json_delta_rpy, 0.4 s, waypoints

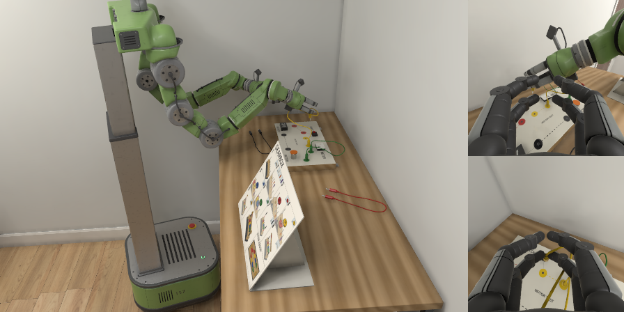R 696 -146 192, 83 19 -53, 22 -98 -1, 2, tips 18 -9 147, 18 9 147, -18 10 146, -18 -10 147. L 580 -66 233, 59 -80 -9, -81 -59 0, 22, tips 19 19 146, 18 -19 146, -18 -19 147, -18 19 147. Base. Camera -102 -1689 980, 23 83 -51, 95 -30 -5

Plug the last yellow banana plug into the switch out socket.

{"right": {"position": {"x": -1.3, "y": 15.3, "z": -36.4}, "rotation": {"roll": -0.3, "pitch": -0.2, "yaw": 1.2}, "thumb": {"thumb_x": 0.0, "thumb_y": -0.1, "thumb_z": 0.1}, "index": {"index_x": 0.0, "index_y": -0.3, "index_z": 0.3}, "middle": {"middle_x": 0.0, "middle_y": -2.4, "middle_z": -0.4}, "ring": {"ring_x": 0.0, "ring_y": 3.0, "ring_z": -2.0}}, "left": {"position": {"x": 0.6, "y": 0.0, "z": -0.5}, "thumb": {"thumb_x": -0.7, "thumb_y": 0.1, "thumb_z": 0.0}, "index": {"index_x": 0.0, "index_y": 0.1, "index_z": 0.0}, "middle": {"middle_x": 0.0, "middle_y": 0.4, "middle_z": -0.7}, "ring": {"ring_x": 0.0, "ring_y": 0.3, "ring_z": 0.1}}, "base": {"forward": 0.1, "left": 0.0, "turn_left": 0.0}}
